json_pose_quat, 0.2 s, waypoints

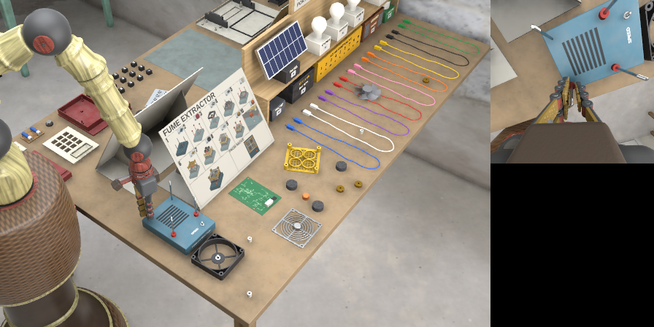R 373 -204 870, -1 0 -100, -5 -100 0, 12. Base. Camera -102 -1406 2323, 41 58 -70, 82 -58 0
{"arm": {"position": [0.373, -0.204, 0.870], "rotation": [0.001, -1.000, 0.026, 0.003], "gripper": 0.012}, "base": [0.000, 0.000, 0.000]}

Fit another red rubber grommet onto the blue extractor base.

{"arm": {"position": [0.373, -0.204, 0.859], "rotation": [-0.001, -1.000, 0.027, 0.001], "gripper": 0.000}}
